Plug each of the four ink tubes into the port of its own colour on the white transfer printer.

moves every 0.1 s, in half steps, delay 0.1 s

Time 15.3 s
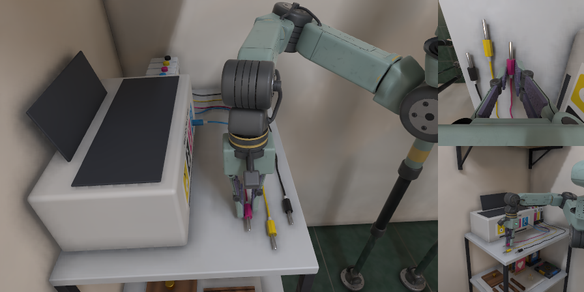C539 R506608345500600494400500506014e538555433

R497466551500562500500
R496474555500562500500
R496480557500562500500
R496484557500562500500
R495486559500564500500
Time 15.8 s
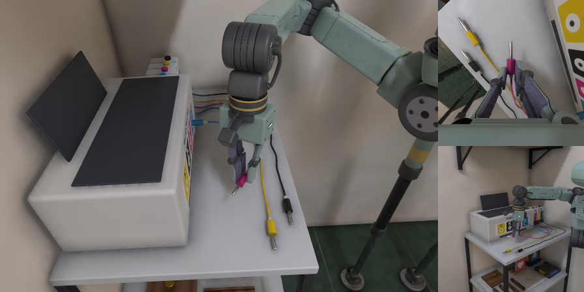C539 R505600359497600495419500559014e552548441

R495490559500562500500
R493492560500562500500
R491494560502562500500
R488498558502564500500
R488500554500562500500e530502514
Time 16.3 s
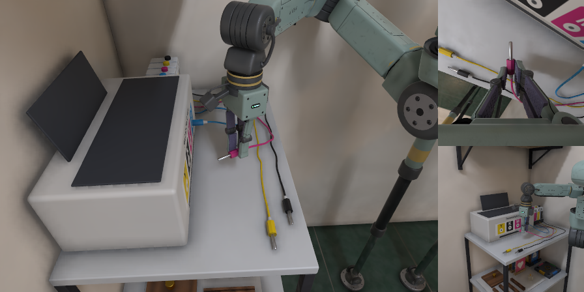C539 R503598375495600498465500594014e565543446

R488502544500550500500e513526516
R487504532500538500500e503522510
R485504520502520502500
R486506512502506502500
R491504505
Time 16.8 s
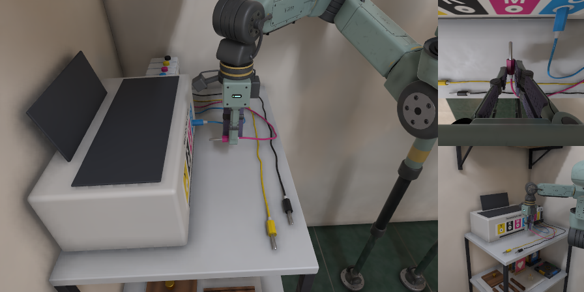C539 R500599384494600500500500600014e567546448

hold
R500500500500500500500
hold
hold
R488498500
R476498500500502498500
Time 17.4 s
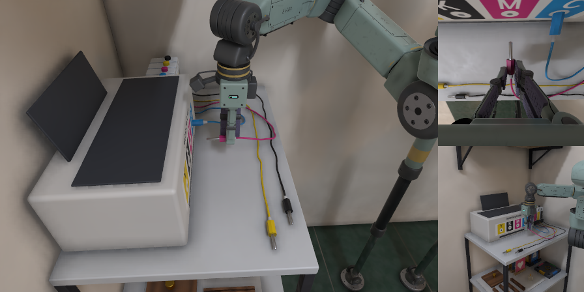C539 R499599384494600500500500600014e567546448

R471500498
R471500498
R476500500
R478500499
R480500499
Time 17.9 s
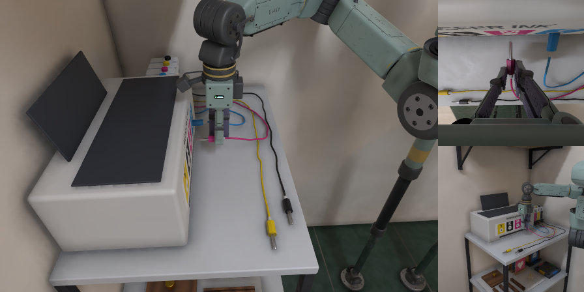C539 R492599384495600500501500600014e560546445

R484500500
R490500499
R496500501
hold
hold
